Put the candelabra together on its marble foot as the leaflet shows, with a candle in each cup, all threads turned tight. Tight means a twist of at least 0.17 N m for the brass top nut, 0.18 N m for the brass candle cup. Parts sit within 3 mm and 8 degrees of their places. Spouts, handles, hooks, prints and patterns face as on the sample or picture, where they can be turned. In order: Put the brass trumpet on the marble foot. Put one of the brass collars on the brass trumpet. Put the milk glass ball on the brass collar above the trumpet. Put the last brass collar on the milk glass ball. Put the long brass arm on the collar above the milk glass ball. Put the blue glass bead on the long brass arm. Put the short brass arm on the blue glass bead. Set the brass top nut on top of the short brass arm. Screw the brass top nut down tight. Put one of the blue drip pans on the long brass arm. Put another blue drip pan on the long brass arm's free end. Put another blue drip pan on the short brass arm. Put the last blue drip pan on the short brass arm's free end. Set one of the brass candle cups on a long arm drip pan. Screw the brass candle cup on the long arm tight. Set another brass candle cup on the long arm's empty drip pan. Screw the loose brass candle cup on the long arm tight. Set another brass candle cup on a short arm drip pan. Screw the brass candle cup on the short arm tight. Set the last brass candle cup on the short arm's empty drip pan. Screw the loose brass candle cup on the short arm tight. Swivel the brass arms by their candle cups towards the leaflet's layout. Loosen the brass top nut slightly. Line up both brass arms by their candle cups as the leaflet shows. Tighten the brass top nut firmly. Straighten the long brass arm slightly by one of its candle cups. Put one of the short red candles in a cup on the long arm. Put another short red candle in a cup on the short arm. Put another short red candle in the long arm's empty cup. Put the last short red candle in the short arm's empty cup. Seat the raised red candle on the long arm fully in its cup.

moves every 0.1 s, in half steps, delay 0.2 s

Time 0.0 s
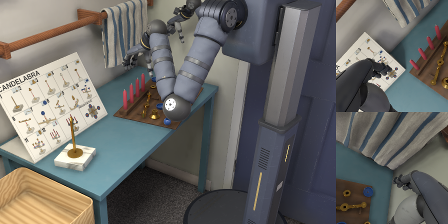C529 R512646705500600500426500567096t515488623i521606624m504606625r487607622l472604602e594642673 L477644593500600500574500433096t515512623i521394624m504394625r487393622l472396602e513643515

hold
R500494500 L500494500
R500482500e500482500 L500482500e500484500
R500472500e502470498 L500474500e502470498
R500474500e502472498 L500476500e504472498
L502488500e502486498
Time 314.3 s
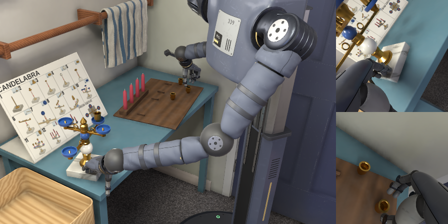C529 R533700687499600500558500581039t515520625i524574625m506574626r490541566l479539559e582621627 L448709498483598509552517416096t515512623i521394624m504393625r487393622l472396602e540639462

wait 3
R498498500
hold
R498500500
Lm499501501
R500506500
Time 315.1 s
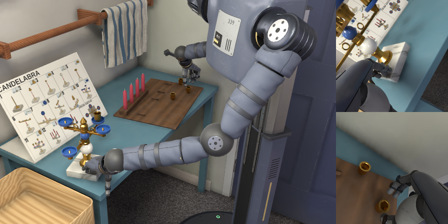C529 R533699687499600500558500582039t515520625i524574625m506574626r490541566l479539559e582621627 L448709498483598509552517416096t515512623i521394624m504394625r487393622l472396602e540639462

R500514500500502498500
R498522500
R498530500
R500530500
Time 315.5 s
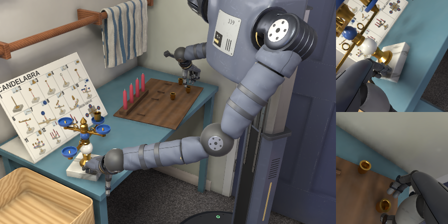C529 R533702687500600500558500581039t515520625i524574625m506574626r490541566l479539559e581622627 L448709498483598509552517416096t515512623i521394624m504394626r487393622l472396602e540639462

R500520500 Lm499500500
R498512500
hold
hold
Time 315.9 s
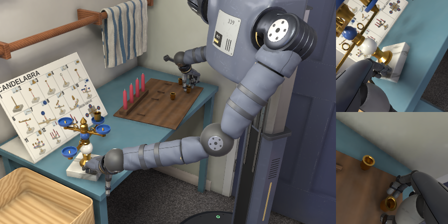C529 R533707687500600500558500581039t515520625i524574625m506574626r490541566l479539559e579624626 L448709498483598509552517416096t515512623i521394624m504394626r487393622l472396602e540639462

hold
hold
Lm500501500
hold
R502500500
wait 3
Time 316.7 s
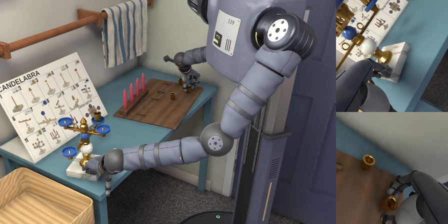C529 R533707687500600500559500581039t515520625i524574625m506574626r490541566l479539559e579625626 L448709498483598509552517416096t515512623i521394624m504394625r487393622l472396602e540639462

R498500500t500506500i500495500m500494500 Lm500501501
hold
R496500498t500505500i499495500m500494500
Rt500505500i499495500m500494500
R498500500500502500500t500505500i500496500m500494500
Rt500505500i500496500m500494500
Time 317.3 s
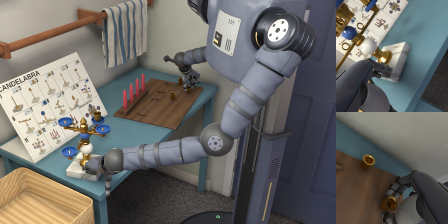C529 R533707687500600500559500581028t515525625i524569625m506568626r490541566l479539559e579625626 L448709498483598509552517416096t515512623i521394624m504394625r487393622l472396602e540639462

Rt499500499i500495500m500499499
Rt499500499
R500500500500498500500t500505499i500499500m500497499
Rt501512498i500499499m500494499r500500499l500500499
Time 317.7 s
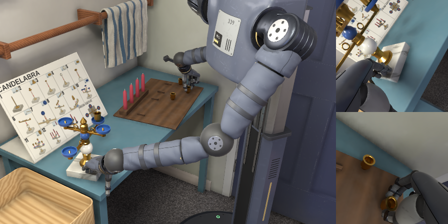C529 R532707687500600500559500581022t515527625i524564625m506564626r490541566l479539559e579625626 L448709498483598509552517416096t515512623i521394624m504394625r487393622l472396602e540639462

Rt502515497i499498499m500493498r500500497l500500497
R498498500t501513497i499496498
R498488500t501511497m499492497r500500497l501500497
R498478498i499495499r500500497
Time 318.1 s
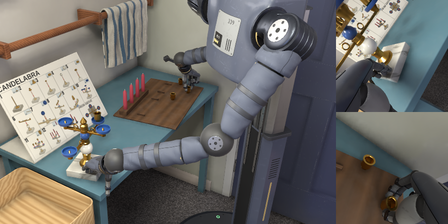C529 R533707687500600500559500581020t515529625i524564625m507564626r490541566l479539559e579625626 L448709498483598509552517416096t515512623i521394624m504394625r487393622l472396602e540639462

R489472485500492500500t501512497l501501498
R474466470498480500500t500513497m500491497r500500497l500500498e520480504
R454460448500464500500t500514496i500494498m500491496l500500498e524474506
R433458429500450500500t500515496i500493498m500490496r500501497l500500498e524474506
